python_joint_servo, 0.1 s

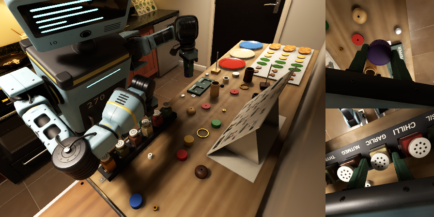R joints 107 9 -81 112 -84 96 -68, 318 34 947, -22 4 -98, 16 99 0, 48. L joints 125 81 -78 132 -75 104 -68, 343 357 1040, 1 0 -100, -85 52 -1, 44. Torso joints 413. Base. Camera 780 -323 1479, -53 56 -64, 77 62 -10
right.servo_j([1.862, 0.164, -1.406, 1.946, -1.462, 1.675, -1.193])
right.gripper.move(0.048)
left.servo_j([2.179, 1.414, -1.360, 2.308, -1.315, 1.816, -1.192])
left.gripper.move(0.044)
torso.move(0.413)
base.move(0.000, 0.000, 0.000)

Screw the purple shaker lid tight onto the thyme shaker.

right.servo_j([1.892, 0.200, -1.365, 1.984, -1.415, 1.702, -1.183])
left.servo_j([2.169, 1.302, -1.353, 2.359, -1.293, 1.785, -0.840])
left.gripper.move(0.035)
